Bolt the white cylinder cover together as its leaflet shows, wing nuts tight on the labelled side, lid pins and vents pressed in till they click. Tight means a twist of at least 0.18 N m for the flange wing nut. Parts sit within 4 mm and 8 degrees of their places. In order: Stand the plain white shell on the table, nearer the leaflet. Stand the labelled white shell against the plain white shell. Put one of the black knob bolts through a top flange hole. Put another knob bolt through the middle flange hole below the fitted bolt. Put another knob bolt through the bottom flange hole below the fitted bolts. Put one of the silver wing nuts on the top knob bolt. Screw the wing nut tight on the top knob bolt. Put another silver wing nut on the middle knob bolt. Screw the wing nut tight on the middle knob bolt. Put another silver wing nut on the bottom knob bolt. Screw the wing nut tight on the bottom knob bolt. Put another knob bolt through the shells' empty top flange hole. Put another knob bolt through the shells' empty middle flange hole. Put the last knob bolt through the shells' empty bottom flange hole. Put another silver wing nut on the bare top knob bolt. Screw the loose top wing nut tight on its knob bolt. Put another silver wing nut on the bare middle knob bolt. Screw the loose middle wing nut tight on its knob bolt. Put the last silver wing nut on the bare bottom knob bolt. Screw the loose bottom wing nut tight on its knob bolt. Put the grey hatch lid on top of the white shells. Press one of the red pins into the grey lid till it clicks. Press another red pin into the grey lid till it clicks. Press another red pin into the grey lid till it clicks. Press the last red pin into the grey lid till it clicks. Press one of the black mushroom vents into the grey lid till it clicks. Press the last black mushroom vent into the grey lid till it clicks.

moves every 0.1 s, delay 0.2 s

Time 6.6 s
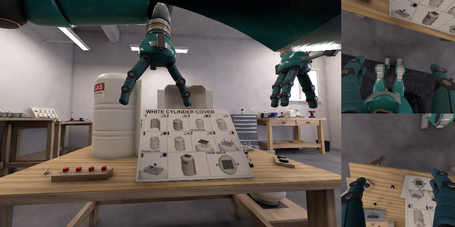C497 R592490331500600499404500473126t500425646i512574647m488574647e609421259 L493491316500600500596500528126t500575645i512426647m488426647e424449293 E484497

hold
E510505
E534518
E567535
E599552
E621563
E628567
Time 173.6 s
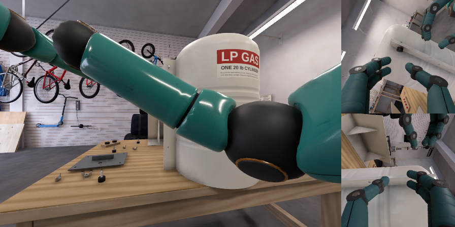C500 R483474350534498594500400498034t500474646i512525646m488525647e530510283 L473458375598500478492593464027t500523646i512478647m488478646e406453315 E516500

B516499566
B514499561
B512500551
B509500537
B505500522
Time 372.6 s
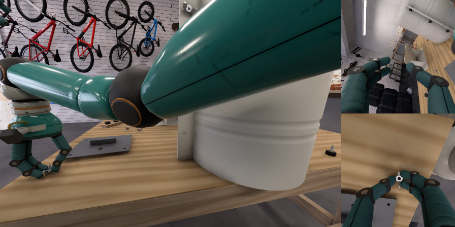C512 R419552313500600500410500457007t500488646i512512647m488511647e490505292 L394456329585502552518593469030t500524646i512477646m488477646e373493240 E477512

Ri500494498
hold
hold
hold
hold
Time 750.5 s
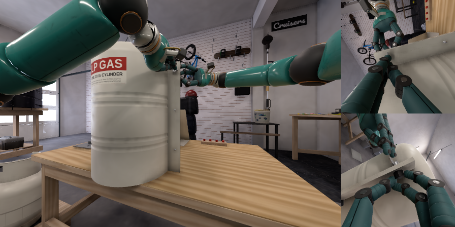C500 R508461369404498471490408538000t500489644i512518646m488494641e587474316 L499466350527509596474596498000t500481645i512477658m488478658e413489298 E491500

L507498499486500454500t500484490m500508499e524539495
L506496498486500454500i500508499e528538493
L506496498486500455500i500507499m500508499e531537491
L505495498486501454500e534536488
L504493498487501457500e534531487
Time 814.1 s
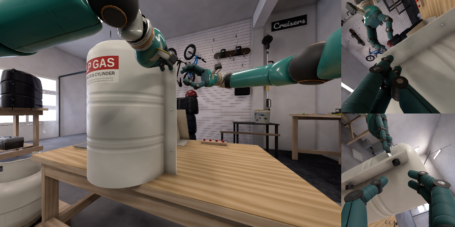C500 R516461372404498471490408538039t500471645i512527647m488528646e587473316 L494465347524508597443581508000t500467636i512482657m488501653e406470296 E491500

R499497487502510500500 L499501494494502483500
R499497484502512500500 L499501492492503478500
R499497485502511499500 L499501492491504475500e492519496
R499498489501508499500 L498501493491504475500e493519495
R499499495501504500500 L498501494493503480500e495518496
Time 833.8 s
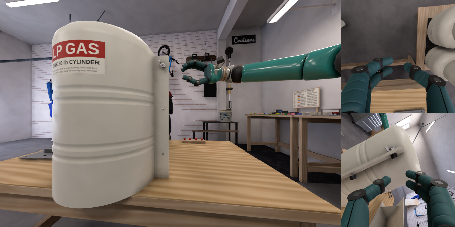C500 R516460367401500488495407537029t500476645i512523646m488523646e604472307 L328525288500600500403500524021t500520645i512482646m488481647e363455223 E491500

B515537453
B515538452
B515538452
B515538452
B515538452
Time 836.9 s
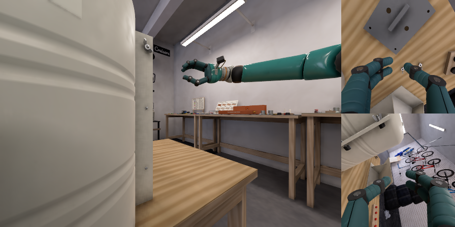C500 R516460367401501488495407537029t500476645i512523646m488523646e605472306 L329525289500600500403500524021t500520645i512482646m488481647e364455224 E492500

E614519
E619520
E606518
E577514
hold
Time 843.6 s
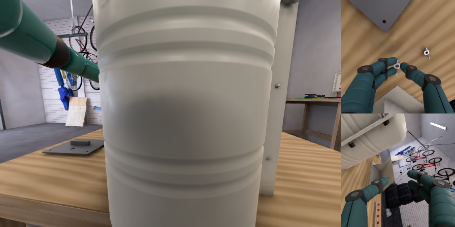C507 R611463317420502560521407532038t500472645i512527646m488527646e632471212 L430540403500600500445500583005t500512645i512490646m488490647e413467332 E534507

R526552488494504497500 L492471487
R526553488493504497500 L495482493
R526553488492503497500 L498491497
R526553489492503497500 L499497499
R526552489492503498500
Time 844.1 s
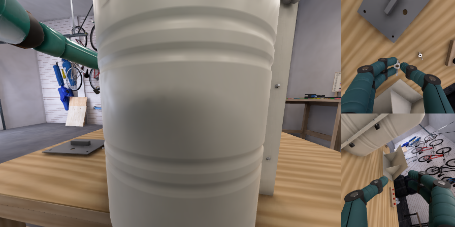C507 R624490311425513565519410539039t500471645i512528646m488528646e633478207 L425522396500600500445500583005t500512645i512490646m488490647e405458324 E534507

R525553489492503498500
R522546490493502498500
R519539491493502498500
R513528494495501499500
R508517497497501500500
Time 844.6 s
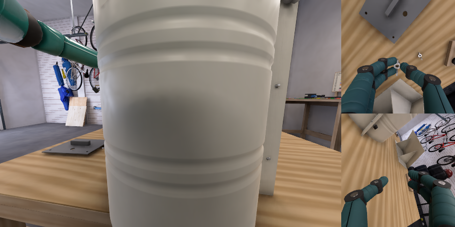C507 R638519305429525566517416551039t500471645i512528646m488528646e631487211 L425522396500600500445500583005t500512645i512490646m488490647e404457324 E534507

R504508499
R501502499499500499500
hold
hold
hold
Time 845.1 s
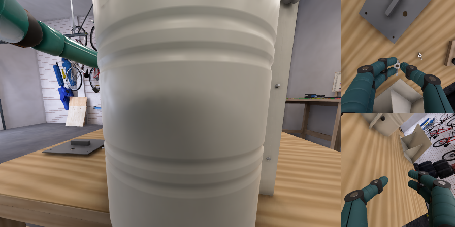C507 R642528303430530565517419555039t500471645i512528646m488528646e630491215 L425522396500600500445500583005t500512645i512490646m488490647e404457324 E534507

Lt500495498i500505498m500505498 B499498502
B498495507
B496492512
B494489516
B492486520
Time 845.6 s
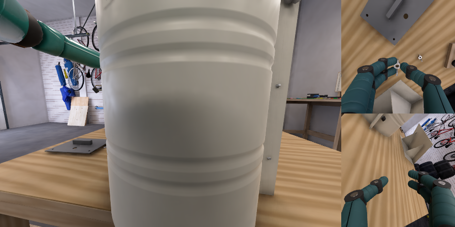C507 R642527303430530565517419556039t500471645i512528646m488528646e630491215 L425522396500600500445500583005t500512645i512490646m488490647e405457325 E534507

B491483525
B490480530
B489478533
B487475537
B486472541
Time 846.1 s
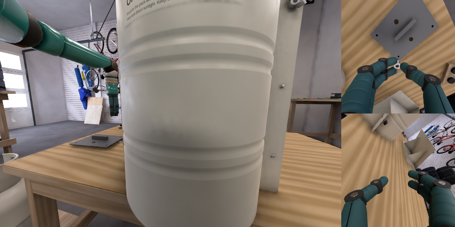C507 R642527303430530565517419556039t500471645i512528646m488528646e629491215 L425522396500600500445500583005t500513645i512490646m488490647e405457326 E534507

B485470544
B485468547
B484466550
B483465552
B482464554
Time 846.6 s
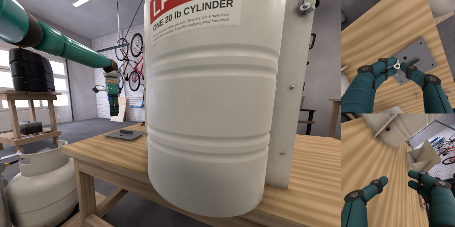C507 R642527303430530565517419556039t500471645i512528646m488528646e629491214 L425522396500600500445500583005t500513645i512490646m488490647e406457327 E534507

B482462556
B481461556
B481460558
B481460558
B481460559
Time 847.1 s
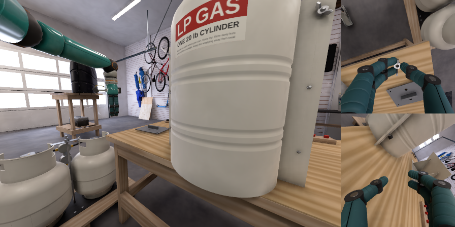C507 R642527303430530565517419556039t500471645i512528646m488528646e629491214 L425522396500600500445500583005t500513645i512490646m488490647e406457328 E534507

B481461557
B482462557
B482462555
B482462555
B483464552
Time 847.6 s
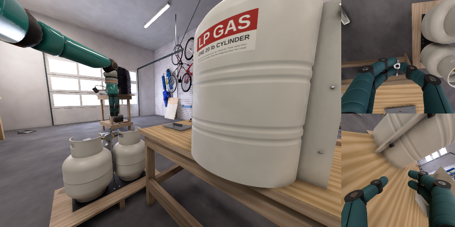C507 R642527303430530565517419556039t500471645i512528646m488528646e629491214 L425522396500600500445500583005t500513645i512490646m488490647e406457328 E534507

B483466550
B484468548
B485470546
B486472542
B487474538
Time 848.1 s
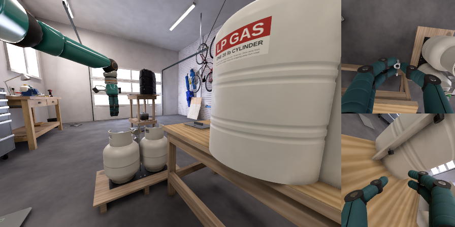C507 R642527303430530565517419556039t500471645i512528646m488528646e629491215 L425522396500600500445500583005t500513645i512490646m488490647e406457327 E534507

B488476534
B489479530
B491483526
R500500501 B492485523
B494488518
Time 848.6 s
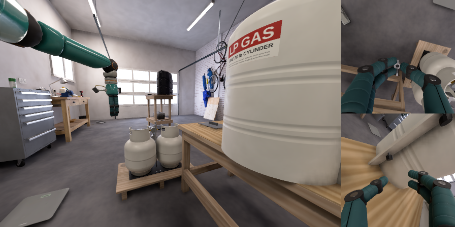C507 R642527303430530565517419556039t500471645i512528646m488528646e630491215 L425522396500600500445500583005t500513645i512490646m488490647e405457326 E534507

B496491513
B497495508
B498498504
hold
hold
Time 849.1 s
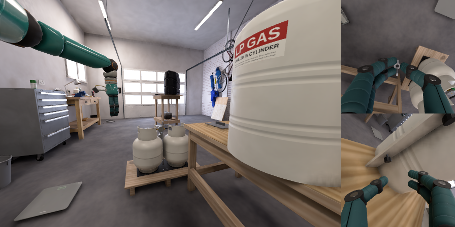C507 R642527303430530565517419556039t500471645i512528646m488528646e630491215 L425522396500600500445500583005t500513645i512490646m488490647e404457324 E534507

hold
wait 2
E495499
E475496
E444491
E410486
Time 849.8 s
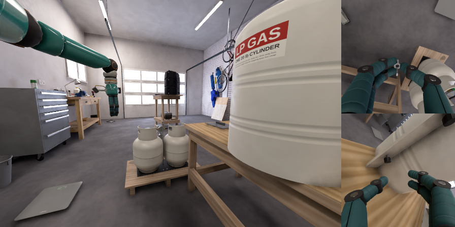C507 R642527303430530565517419556039t500471645i512528646m488528646e630491216 L424522395500600500444500583005t500513645i512490646m488490647e404457323 E534507

E385482
E374480
E379481
E400485
E434490
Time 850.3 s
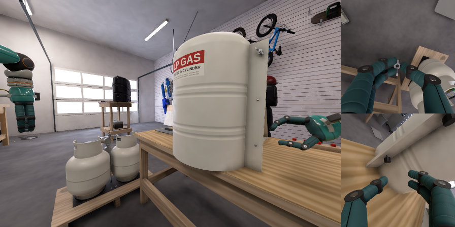C503 R591529359408530526490419557039t500471645i512528646m488528646e620493276 L355523343500600500413500549005t500513645i512490646m488490647e370459269 E507503

hold
hold
hold
hold
hold
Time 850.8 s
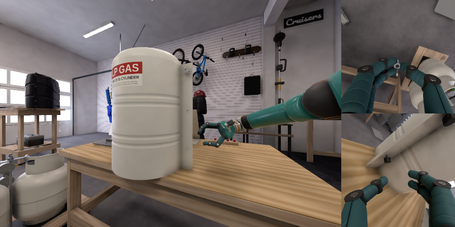C500 R538531383405530492470419550039t500471645i512528646m488528646e594494315 L323525284500600500401500515005t500513645i512490646m488490647e363461221 E486500

hold
R498506498t500502500i500499500m500499500 L499504499499498503500
R496512496t500505500i500495500m500496500 L499508499499496506500
R493521493 L506515501501494508500
R491526491t500504500i500496500m500496500 L514521504503493510500
R492523493t500507498i500495499m500495499 L527525509507492510500
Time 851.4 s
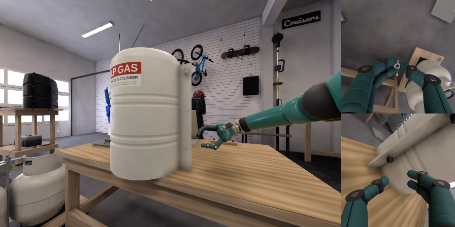C500 R536534382405530492470419550034t500474645i512525646m488526646e594495315 L322527283494600499401494511005t500513645i512490646m488490647e363460219 E486500

R495515495t500501500i500499500m500498500 L539525513510492507500
R498508497t500506498i500495499m500496499 L547522515512493503500
Rt500498501i500501501m500500501 L552519517514494500500
Rm500501501 L555516518514495498500
L556512517513495496500
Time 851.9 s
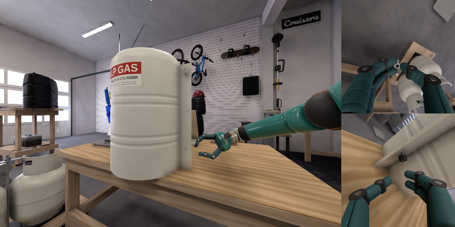C500 R533543379405530492470419550023t500481644i512520646m488521646e594500314 L341540290480597513402480494005t500513645i512490646m488490647e364457213 E486500

Ri500501500 L556510517513495494500
L557508517513496492500
L557505516512496491500
L557503516512495490500
L557502515512495490500
